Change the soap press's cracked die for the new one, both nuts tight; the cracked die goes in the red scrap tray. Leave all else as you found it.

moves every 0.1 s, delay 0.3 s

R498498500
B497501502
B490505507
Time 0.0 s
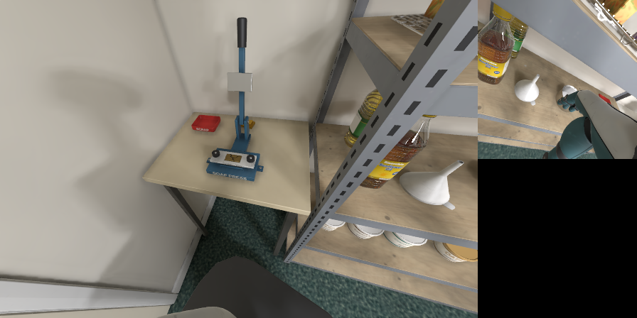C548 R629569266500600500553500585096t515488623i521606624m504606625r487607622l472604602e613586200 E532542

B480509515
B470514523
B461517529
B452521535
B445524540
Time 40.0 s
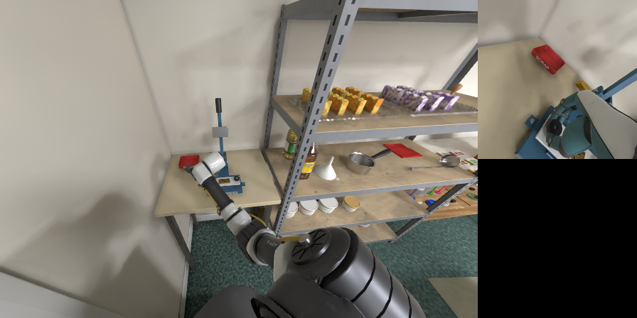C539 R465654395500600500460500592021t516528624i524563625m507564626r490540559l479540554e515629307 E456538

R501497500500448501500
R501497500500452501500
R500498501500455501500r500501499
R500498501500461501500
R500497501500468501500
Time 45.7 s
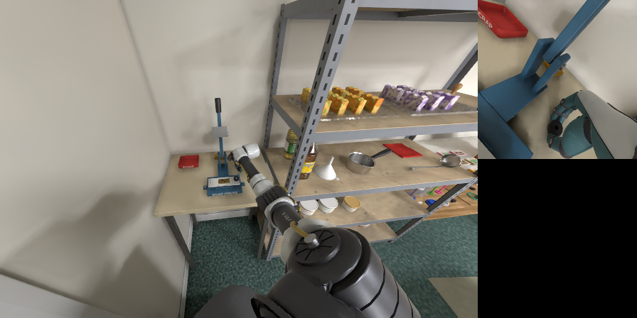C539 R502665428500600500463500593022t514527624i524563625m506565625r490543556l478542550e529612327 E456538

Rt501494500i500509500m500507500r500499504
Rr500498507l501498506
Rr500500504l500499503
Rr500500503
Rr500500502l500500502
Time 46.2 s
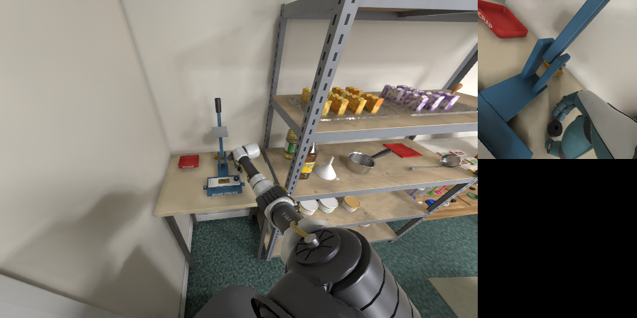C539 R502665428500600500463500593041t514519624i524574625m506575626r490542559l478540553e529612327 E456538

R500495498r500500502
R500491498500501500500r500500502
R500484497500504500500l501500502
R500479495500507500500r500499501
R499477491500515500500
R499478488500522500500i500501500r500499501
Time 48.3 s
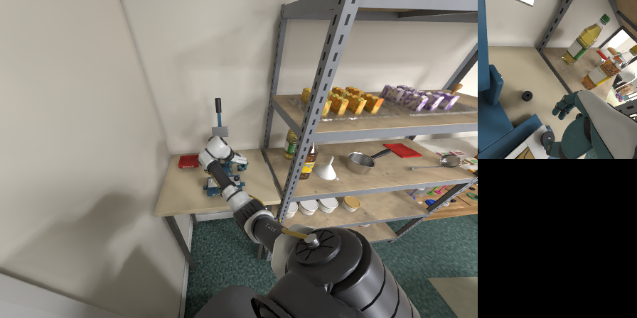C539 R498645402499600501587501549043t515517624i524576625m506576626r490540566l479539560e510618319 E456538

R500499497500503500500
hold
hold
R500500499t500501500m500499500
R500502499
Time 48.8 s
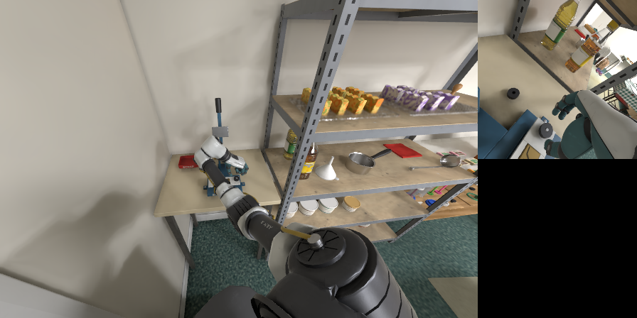C539 R498646399500600500597500525043t515517624i524576625m506576626r490540566l479539560e505616320 E456538

R500507499499500500500t501507499i499497500m500496499r500500499l500500499
R500511499t500503500m500497500r500501500l501500500
R500513499t500507499i499496499m500496499r500500499
R501513498500501500500t500502500i500496500m500496500r500500501l500500501
R500510498t500502500i500496500m500495500
R500506498t500502501
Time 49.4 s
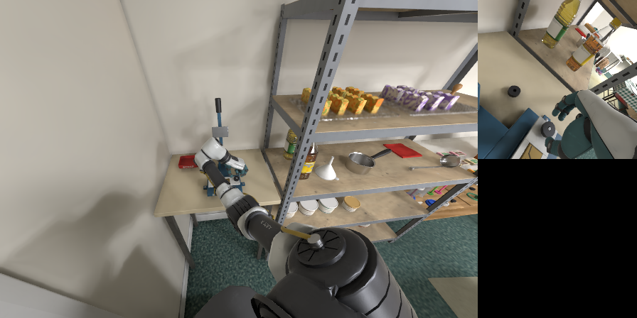C539 R498650399500600499597500525036t515522624i523573625m506573625r490540566l479539559e505616320 E456538

R500501499501499500500i500496500m500496500
R500499499501497500500t500503500m500496500
R500498499500488500500t500504500i500496500m500496500
R500498499500476500500t499500500i500496500m500501500
R500498499500460501500t500505499i500498500m500498499r500500499l501500499
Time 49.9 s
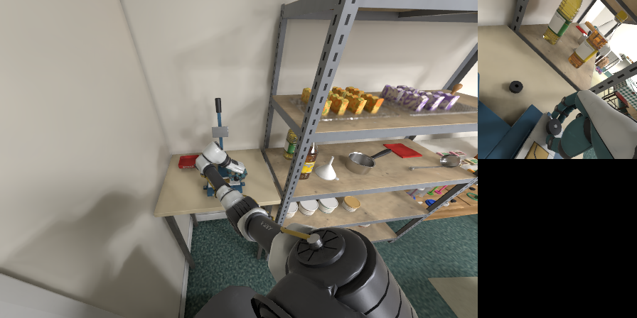C539 R498655399500600499597500525027t515526624i523568625m506567625r490540567l478539560e505616319 E456538

R500498499500448501500t501515496i499494498m500493497r500500497l501500497
R500498498501442501500t502518495i499492498m500491497
R500498498501440500500t501517495i499492497r500500497l501500497
R500498499501440500500t501519494i499491497m500490496r500500497
R500498499500440501500t501521493i499489497m500489496r500500497l500500498
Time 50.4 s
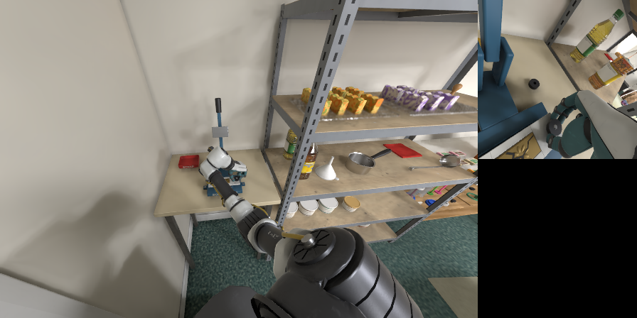C539 R498655399499600499573501569023t515528624i523566625m506565625r490540565l479539559e516626312 E456538

R500498499500441501500t501523492i498488497m499488496r500500497l500500498
R499498499500442501500t501524491i498488496m499488495r500500497l500500498
R499498499500448501500t501524492r500501497l500501498
R500498499499451501500l500501498
R500498499499454501500
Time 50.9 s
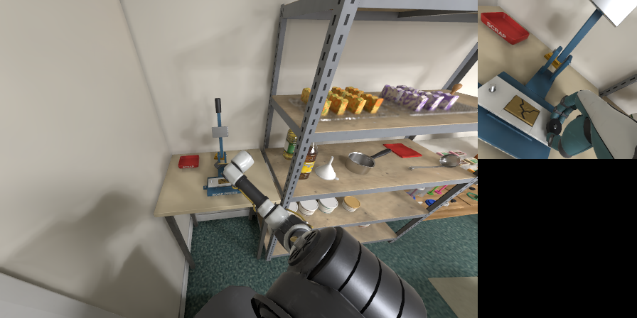C539 R498655399500600500478501598021t516529624i524565625m506564625r490540561l479539555e546626310 E456538

R500498499500454501500r500501498l500501498
R500498499500454501500
R500498499500453501500
R500498499500453500500r499502499l500501500
R500498499500455500500
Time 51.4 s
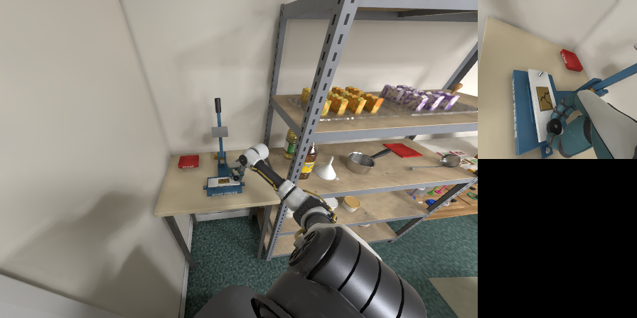C539 R498655399500600499412501548020t516529624i524565625m505564625r490541557l478541552e557614319 E456538

R499498499500460501500
R499497498500469501500
R499497497500483500500
Rt499523491i498487496
hold
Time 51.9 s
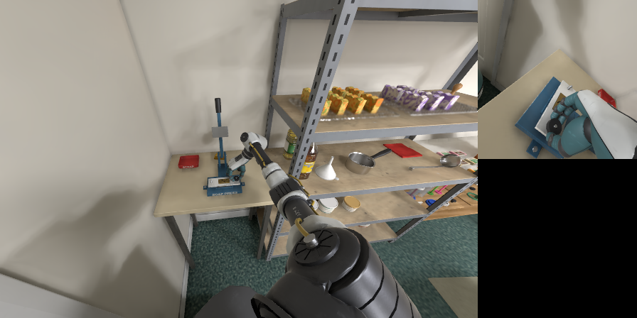C539 R498655399500600499404499473020t517529624i524565625m505564625r490543556l478542551e537605332 E456538

Rt498523492i498488497m500489496
Rt498515496i499492498m501493498
R500498498501505500500t500507498i499497499m500497499
R500498499501513500500t501500500i500501500m500500499
R501498499500525499500t501498500i500503500m499502500
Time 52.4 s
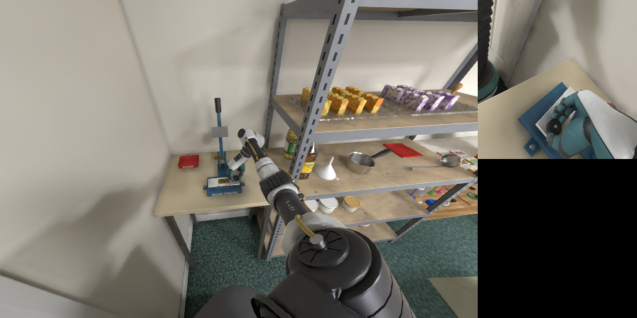C539 R498655399500600499409499459020t516529624i524565625m505564625r490543556l478542551e531602334 E456538

R501498499500536499500t501497500i500504500m500504500
R501498497500543500500t501495500i500506500m500506500r500499502l500499501
R500498497500545501500t500496500i500503500r500498506l501498505
R499498497500546501500t499498500m501503500r500499504l500499503
R499498498500547500500l501499505
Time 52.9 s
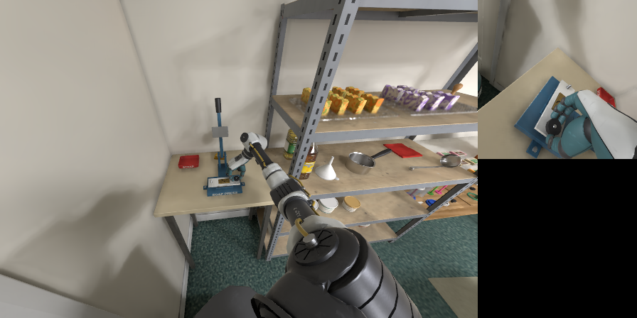C539 R498655399501600499401501489027t516525624i524568625m505566625r490543556l478542551e543608329 E456538

R499498499500547500500r501498504l501499504
R499499499500548500500i500501500
R499499499500551500500r500499503
R499499499500553499500r500500502l500500501
R499499499500557499500
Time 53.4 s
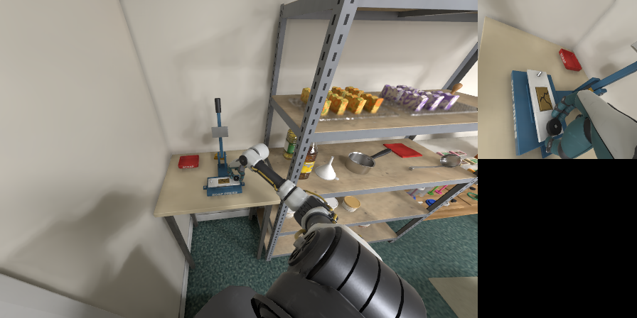C539 R498654399500600499422500563034t515522624i524571625m506571625r490541562l478540557e558616317 E456538

R499499499499558499500r500501501
R499500499499559499500
R500499499499559499500t500505500i500495500m500496500
R500499499499559498500
R499499498499558498500t500504500i500495500m500496500
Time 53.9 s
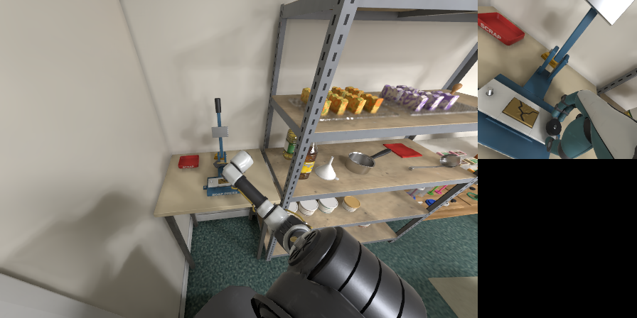C539 R498654399499600500503500600035t515522624i524572625m506571625r490540566l479539559e540628309 E456538

R499499498499550498500t500499500i500495500m500496500
R499498498499538499500i500495500m500496500
R500498498499513499500i500495500m500501500
R500498497499487500500t500503499i499499499m500499499
R500498497500463500500t501510498i499497498m500495498r500500498l500500499
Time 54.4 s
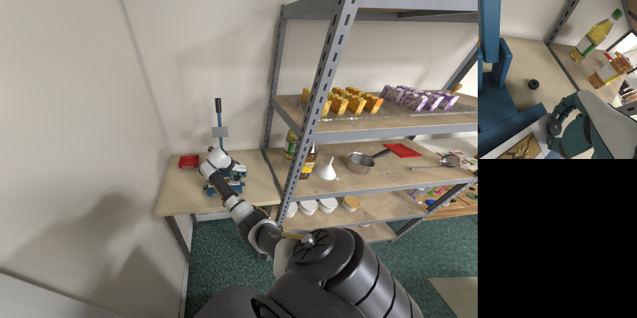C539 R498655399499600500584500554026t515525624i524566625m506566625r490540566l479539559e512623314 E456538

R500498498500449501500t501515497i498494498m500493498r500500497l501500497
R500498498500443500500i499493498
R500498498500441500500t500513497i499492498m499494498r500500497l501501497
R500498499500442501500t499513497r500500497
R500498499500441501500r500500497l500500498
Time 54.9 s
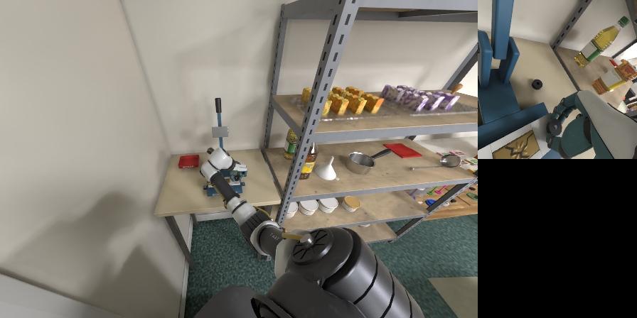C539 R498655399500600499567501574022t516528624i524564625m507565625r490540564l479539558e518627311 E456538

R500498499500441501500r500500497l500500498
R500498498500442501500
R500498499500446501500t499513496r500501498l500501498
R500498499500450501500
R500498499500453502500
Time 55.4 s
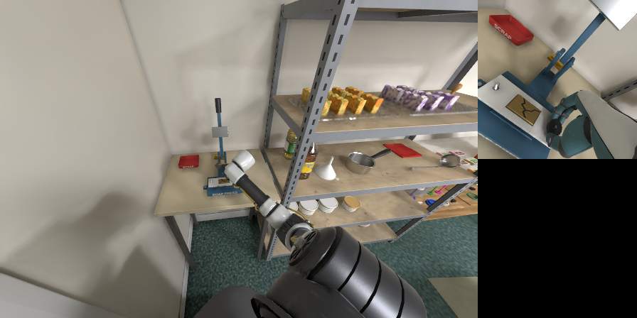C539 R498655399501600499473501596021t516528624i524564625m506565625r491540560l479540554e548625311 E456538

R500498499500453502500t498512497r499501498l500501499
R501498500500453501500
R501498500500453500500
R500498500500452500500r500502499l500500499
R500498500500456501500
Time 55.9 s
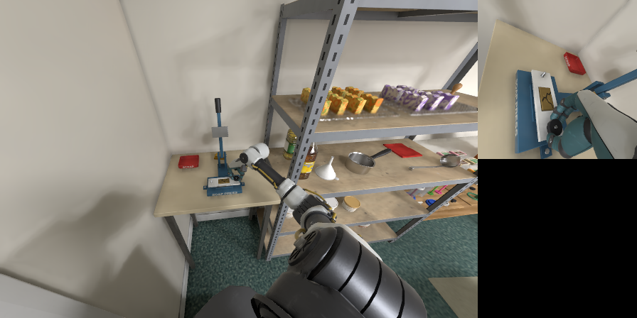C539 R497655399500600500409500542021t515528624i524563625m506565625r490541557l479541552e557613320 E456538

R500498500499463501500
R500498499t499506498i499497499m500497499r500499500
R499497499500501500500t500499500i499500500m500501500l500500501
R500498499500521499500t499498500i500502500m500503500
R501498499500535499500t499496500i500504500m500504500
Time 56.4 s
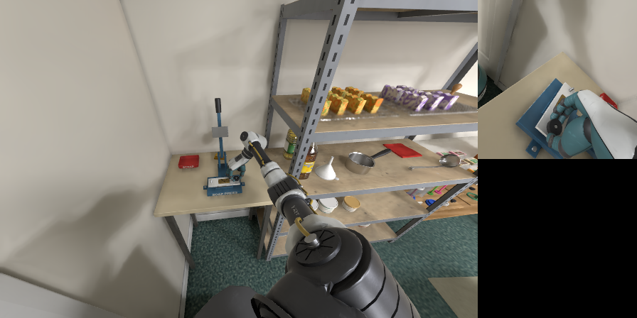C539 R498655399499600500405499469021t516528624i524564625m506565625r490543555l478542551e536605333 E456538

R501498498500542499500t500496500i500504500m500504500
R500498498500545500500
R499498497500546501500t500499500
R498498498500546501500i500502500m500501500r500499502l501498502
R498498498500547500500r500498506l500499503
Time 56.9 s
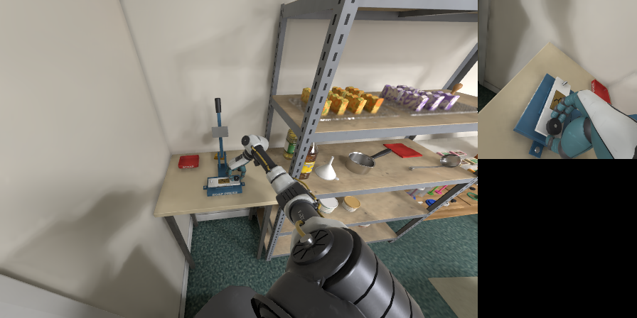C539 R498655399501600499400501502030t515524624i524569625m506569625r490542556l478542551e547610326 E456538

R498498499500548500500r500499505l501498505
R499499499500550500500l501499503
R500499499500553499500t500499500r500500502
R500500499500556499500r500500502l500500502
R499499499500558499500m501501500r500500502
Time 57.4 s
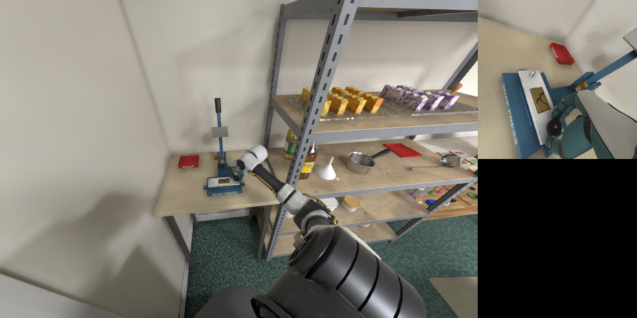C539 R497654399500600499432500574033t515523624i524571625m506571625r490540561l478540555e557618315 E456538

R499499499499559499500r500500502
R499499499499559499500t500504500i500495500m500496500r500500503l501500502
R499499499499559499500
R499499498499558498500t500504500i500495500m500496500
R499498498499552498500t500503500i500495500m500496500
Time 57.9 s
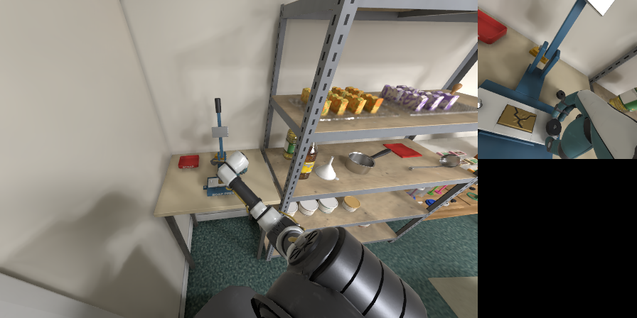C539 R498654399499600500521500598035t515522624i524571625m506572625r490540564l478539558e534629309 E456538

R500498498499541499500t500499500i500495500m500496500
R500498498499516499500i500499500m500496500
R500498497499489500500t500503499i499498499m500499499
R500499497499465500500t501510498i499495498m500497498r500500498l500500498
R500498498500451500500t501512498i499494498m500496498r500500497
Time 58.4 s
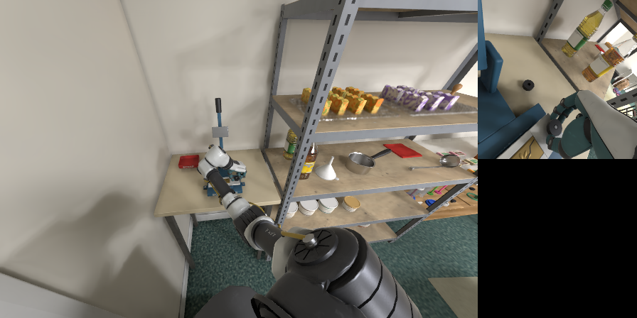C539 R498654399499600501589500545025t515525624i524564626m506566625r490540566l479539560e510621315 E456538

R500498498500443500500i499493498m500496499r500500497l501500497
R500498498500441501500t500512497i499492498m500495499r500500497
R500498499500441501500t500513497i498491498m500494498r500500497l501500498
R500498499500441501500t500514496r500500497l500500498
R500498498500442501500r500500497l500500498
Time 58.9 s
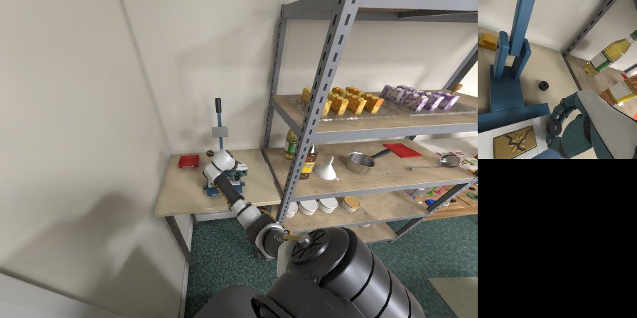C539 R498655399500600499552501585022t516527624i524564625m506565625r490540563l479539557e523628310 E456538

R500499498500443501500t499514496i499491497l500500498
R500498499500446501500r500501497l500501498
R500498499500450501500
R500498499500453501500
R500498499500453501500r499501499l500501499
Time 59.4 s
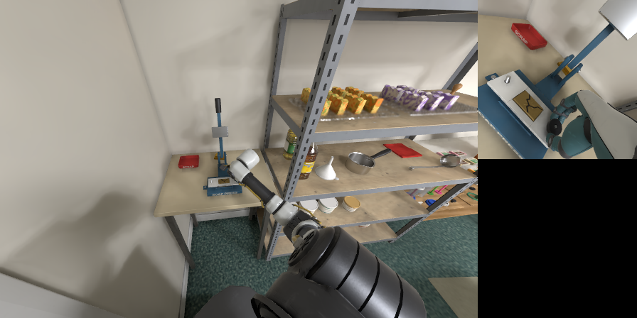C539 R497655399500600499456501590022t516527624i524564626m506565625r490540559l479539554e552623312 E456538

R501498500499454501500
R501498500499453501500
R500498500500452501500r500501499l500501499
R500498499500455501500
R500498499500462500500
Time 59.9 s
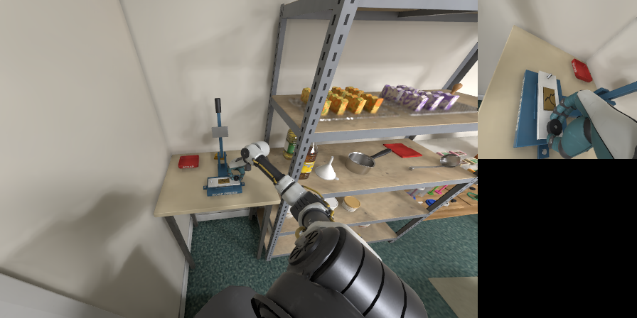C539 R498655399501600500404501528022t515527624i524564625m506565625r490542557l478541552e554612322 E456538

R499498499500474500500
R499498498500487500500
R500498498
hold
hold
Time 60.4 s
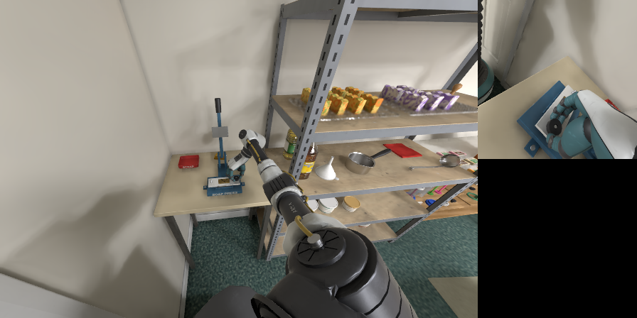C539 R498655399499600500408499462022t516527624i524564625m506564625r490542556l478542551e533603334 E456538

R500498499500508499500t500507498i499496499m500497499
R500498499500517499500t500501500i500499500m500499500
R501498499500529500500t500498500i500502500m500502500
R501498499500539500500t500496500i500504500m500504500
R501498498500544500500t500496500i500504500m500504500
